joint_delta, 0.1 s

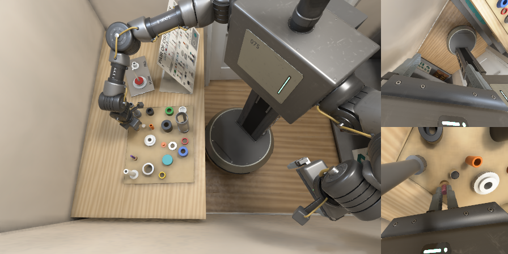R joints 80 31 -113 71 -61 1 -65, 573 -318 48, 0 0 -100, -30 95 0, 12. L joints -10 139 37 140 -58 48 160, 304 317 471, -11 0 -99, -23 -97 3, 110. Torso joints 814. Base. Camera 535 172 1045, -17 -29 -94, -78 63 -5

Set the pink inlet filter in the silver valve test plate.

R516509506522484500510488 L501500500501500500500500 B500500500
